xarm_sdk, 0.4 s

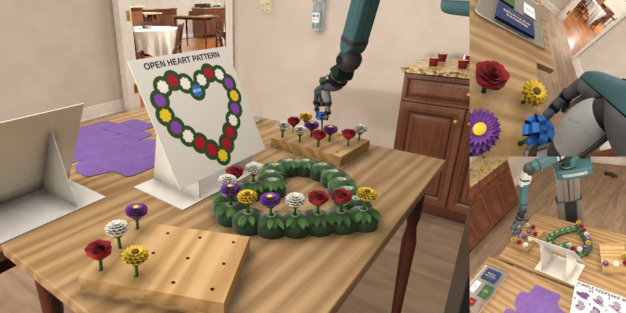R 316 -535 103, 0 -1 -100, 41 -91 1, 27, tips 15 17 124, 15 73 125, 6 44 66. Camera 490 875 506, 9 -92 -38, -100 -9 -1
arm.set_servo_cartesian([316.2, -535.4, 103.3, 179.7, 0.1, 24.3])
arm.set_gripper_position(238)
arm.move_thumb(14.8, 16.6, 124.1)
arm.move_index(14.8, 73.2, 125.2)
arm.move_middle(6.4, 43.7, 65.7)

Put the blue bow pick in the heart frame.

arm.set_servo_cartesian([316.0, -535.0, 117.3, 179.8, 0.0, 24.3])
arm.set_gripper_position(108)
arm.move_thumb(14.8, 22.8, 123.3)
arm.move_index(16.3, 67.9, 124.7)
arm.move_middle(6.4, 43.7, 65.4)
